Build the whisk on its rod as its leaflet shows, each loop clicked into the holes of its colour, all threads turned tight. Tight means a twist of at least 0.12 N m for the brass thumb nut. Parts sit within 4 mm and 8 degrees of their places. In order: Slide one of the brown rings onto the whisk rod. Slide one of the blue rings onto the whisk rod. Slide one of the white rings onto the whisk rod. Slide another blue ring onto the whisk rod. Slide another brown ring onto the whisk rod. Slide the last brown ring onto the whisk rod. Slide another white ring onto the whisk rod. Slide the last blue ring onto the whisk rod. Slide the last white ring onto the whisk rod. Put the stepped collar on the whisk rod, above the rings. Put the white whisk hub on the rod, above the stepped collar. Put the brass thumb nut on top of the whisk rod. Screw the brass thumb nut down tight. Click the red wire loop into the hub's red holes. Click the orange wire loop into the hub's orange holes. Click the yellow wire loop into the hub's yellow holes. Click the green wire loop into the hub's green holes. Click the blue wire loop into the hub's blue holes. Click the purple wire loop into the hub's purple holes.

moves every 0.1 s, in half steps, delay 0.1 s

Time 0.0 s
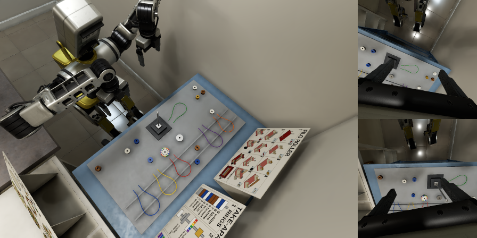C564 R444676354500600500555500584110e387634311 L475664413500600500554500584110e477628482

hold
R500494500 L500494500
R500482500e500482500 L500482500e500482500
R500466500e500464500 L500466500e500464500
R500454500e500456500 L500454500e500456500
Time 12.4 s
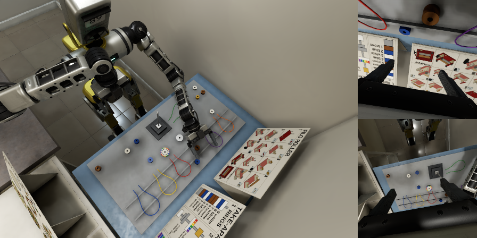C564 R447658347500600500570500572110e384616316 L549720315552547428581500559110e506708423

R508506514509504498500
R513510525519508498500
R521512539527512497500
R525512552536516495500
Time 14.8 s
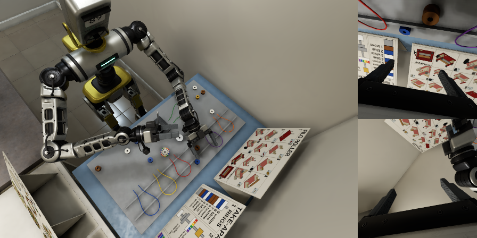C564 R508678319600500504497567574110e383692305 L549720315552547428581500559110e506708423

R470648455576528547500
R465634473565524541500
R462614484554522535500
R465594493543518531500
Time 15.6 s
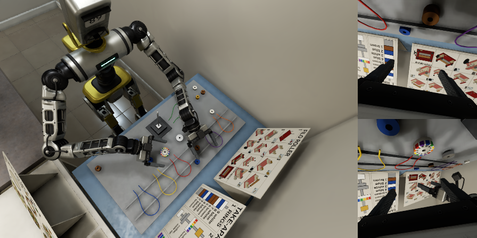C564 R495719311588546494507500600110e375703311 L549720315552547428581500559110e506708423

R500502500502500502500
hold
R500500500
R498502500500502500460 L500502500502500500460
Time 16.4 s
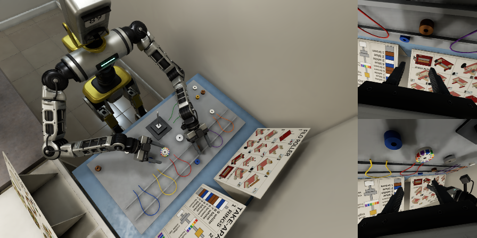C564 R489723311581557485519498598042e374705312 L544725320546557432583500556042e507709427

R436538492510538534500 L463542546525508517500
R436536492510538534500 L473530533518506514500
R450530496509530528500 L484518517511504508500
R466520497506520520500
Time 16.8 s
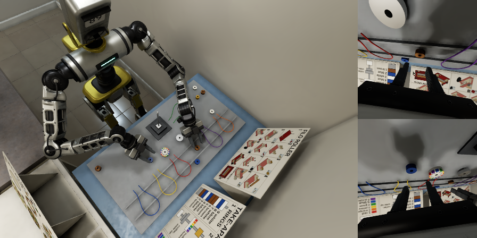C564 R476731309559575471545499590042e375706313 L538732328536571439586500552042e508710431

R482510499504510511500
R494504501501504504500
hold
hold
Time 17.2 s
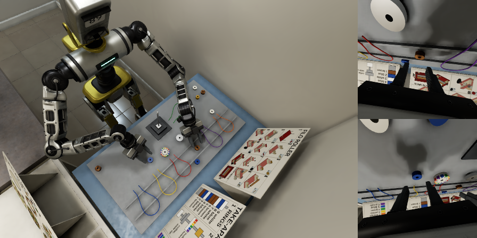C564 R474732309554578469549500587042e375706313 L538732328536571439586500551042e508710431

L505514497
L508528491
L509536487
L509534487
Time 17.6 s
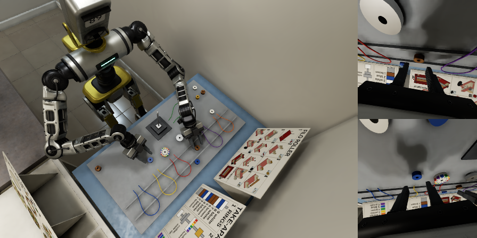C564 R474732309554579469549500587042e375706313 L540737326536571439586500551042e507710429

L505526493
L502516498
L500508500
hold
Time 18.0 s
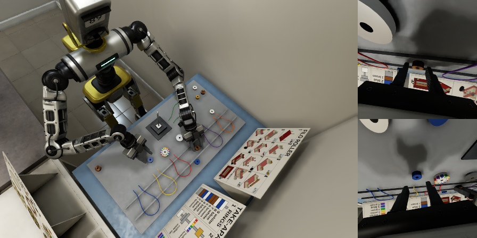C564 R474732309554578469549500587042e375706313 L540741325536571439586500551042e506711429

hold
L500500500500500500460
L500500500500500500460
L500500500500500500473
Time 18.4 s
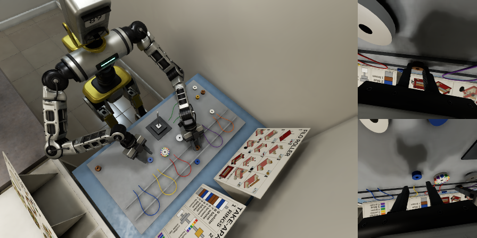C564 R474732309554578469549500587042e375706313 L540741325536571439586500551027e506711429

hold
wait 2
L500478500
L497454504500502500500
L483430513500512500500
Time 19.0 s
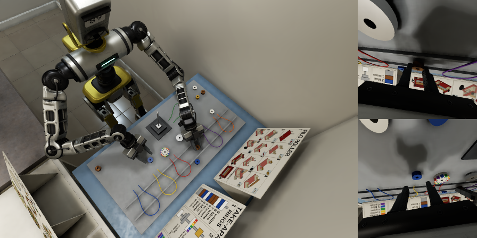C564 R474732309554578469549500587042e375706313 L540736325536571439586500551027e507710429

L469418524500524500500
L452420536500536500500
L440426545500544500500
L435428551502548500500
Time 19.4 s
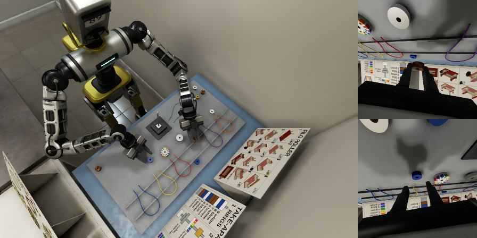C564 R474732309554578470549500587042e375706313 L530719333520571432596500528027e513706438

L433430552502550500500
L430430554500550502500
L432428554500548502500
L432430554500548500500
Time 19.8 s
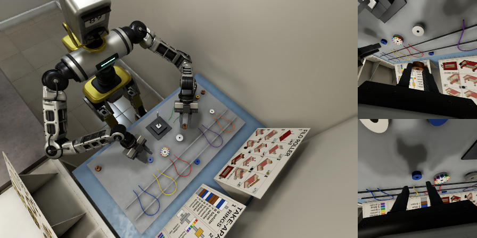C564 R474732309554578469549500587042e375706313 L515703345494571429600500492027e518701446

L430432554500550500500
L425436549502546502500
L421446538502540502500
L419468517500530500500
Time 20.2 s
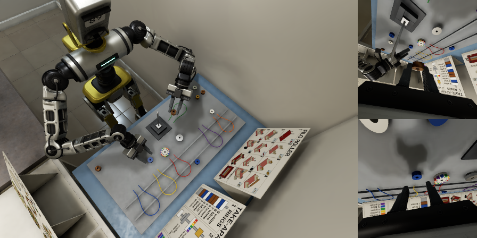C564 R474732309554578469549500587042e375706313 L499690356471571436591500459027e521695447

L421488497500518500500
L435502487500508502500
L454506487500504502500
L475504491
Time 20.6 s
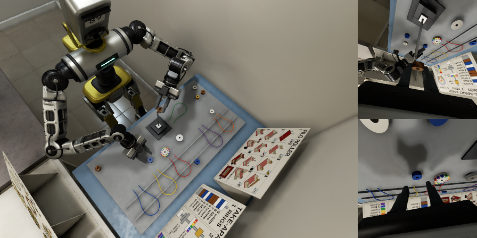C564 R474732309554578469549500587042e375706313 L485689354465571438587500451027e520696441

hold
L500500500
hold
L502502500
L502512502
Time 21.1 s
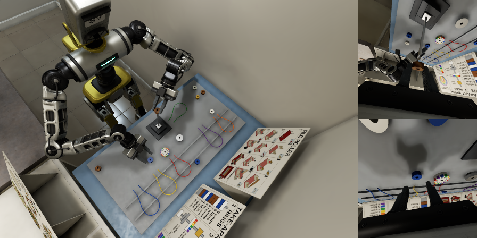C564 R474732309554578469549500587042e375706313 L484689354465571438587501451027e520696440

L501524506
L499530504
L500536502
L500552500
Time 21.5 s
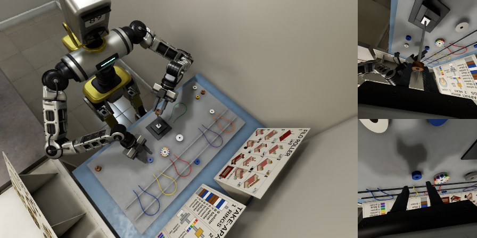C564 R474732309554578469549500587042e375706313 L484695354465571438587501451027e519700444

L500570500
L500580500
R500502498 L500580500
R507514495 L500580502
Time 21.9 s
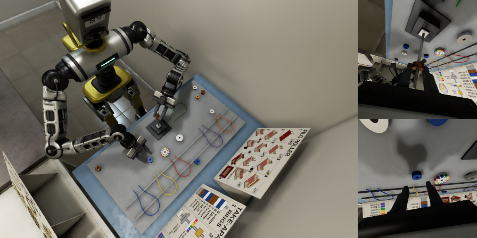C564 R474733309554578469549500587042e375706313 L484712354465571438587501451027e515707451

R513528494 L500580502
R517534495 L500576500
R515534495 L500566500
R509528496 L500548502
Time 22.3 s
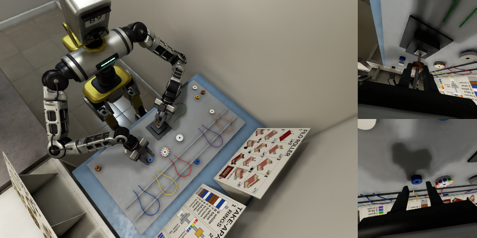C564 R477739308554579469549500587042e377708314 L484729354465571438587501451027e510713456

R504518499 L502528500
L500512500
hold
hold
R500500500500500500460 L500502500500500500517
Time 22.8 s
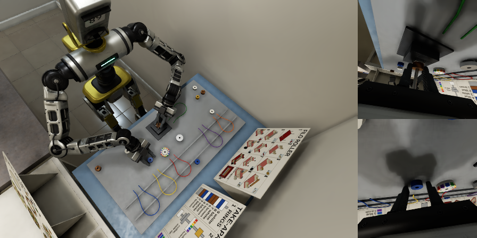C564 R478742308554578469549500587042e377709315 L484732354465570438587500451025e509713458

R500500500500500500460
R500500500500500500473
hold
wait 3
R500478500 L510492520
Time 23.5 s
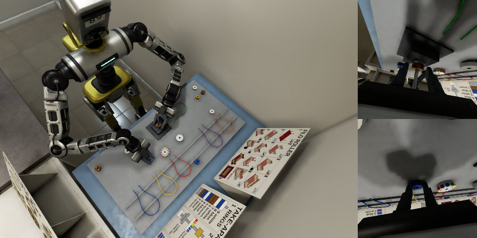C564 R478742308554578470549500587026e377709315 L484733354465571438587500451042e509714458

R499452504500498500500 L524482543500498500500
R500426520500492500500e510472480 L541476559502492500500
R499412538500486502500 L554478559502484500500
R496410554500480502500 L563488533504466501500
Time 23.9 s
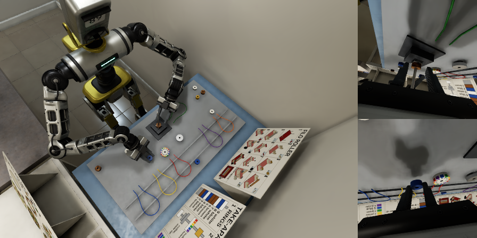C564 R478729311555578472545500589026e380704311 L491728364468571437589501455042e512708470

R495416568500474500500 L569500503506446501500
R494418572500470500500 L573506490506438501500
R494418574502470500500 L574508494504438501500
R495416577502472500500 L583508502504436501500
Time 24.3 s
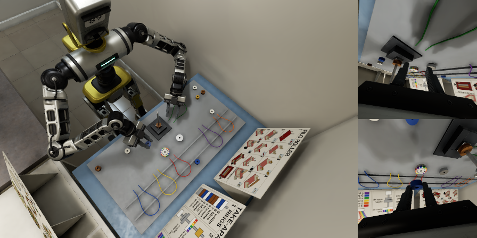C564 R476710325560578483527501596026e385698308 L507728366494573432600503494042e511708472

R495418577500472500500 L589506511506436501500
R503424578500472500500 L597508523506436501500
R513434578500474502500 L608508533506438501500
R533460572500482502500 L612508542506440501500
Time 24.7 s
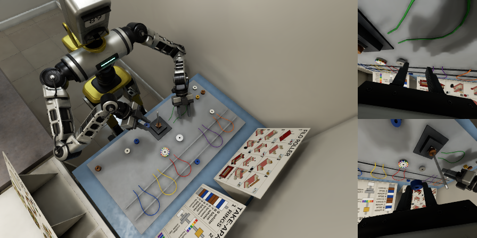C564 R476693343562578496506501600026e400691308 L527730369525576440591503542042e510710471

R547484562502490500500 L613506548506442501500
R546500548 L610506550504444501500
R537506532500498498500 L607504549504446499500
R521504516 L582504540504458499500
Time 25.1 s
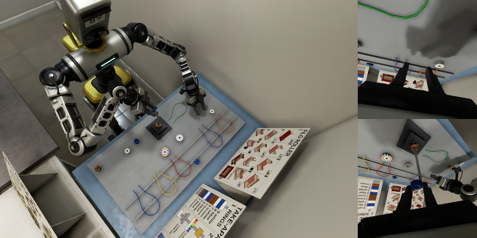C564 R485690355561579500499500600026e412689313 L552732380547578459564502577042e511709469

L556502527504472501500
L528500514502484500500
L507500503
hold
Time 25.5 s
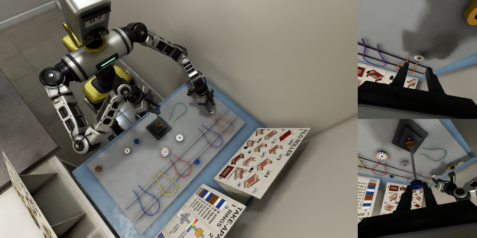C564 R487690356562579501498501600026e413689313 L563732385553579470548500588042e511709467

hold
R500512498
R500522498
R500528498
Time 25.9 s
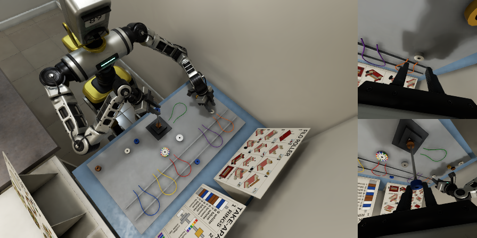C564 R487692356562579501498501600026e412691313 L563732385554579470548500588042e511709467

R500534500
R500550500
R500566500
R500572500
